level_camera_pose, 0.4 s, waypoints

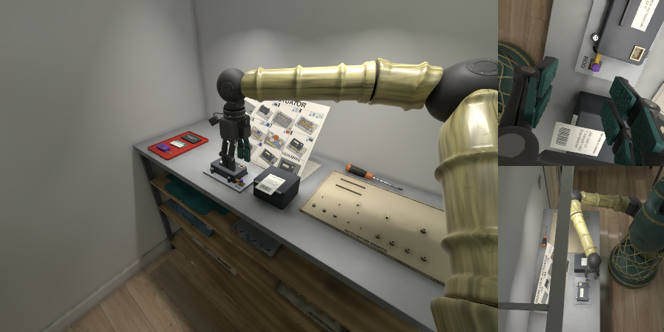R -41 357 574, 0 100 1, 64 -1 77, 60. Base. Camera 491, 0 55 83, 100 0 0
R490589394500600501564499577060 B500500500

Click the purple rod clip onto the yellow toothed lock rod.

done
